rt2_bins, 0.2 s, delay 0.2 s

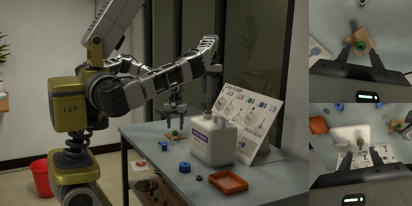R 529 23 291, 0 0 -100, -15 99 0, 52. L 493 276 58, 0 0 -100, -71 70 0, 56. Base. Camera -209 -1184 612, 36 90 -26, 93 -38 -1

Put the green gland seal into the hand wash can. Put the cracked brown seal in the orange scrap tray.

0 128 128 108 128 128 128 135 128 128 127 128 128 128 125 128 128 128
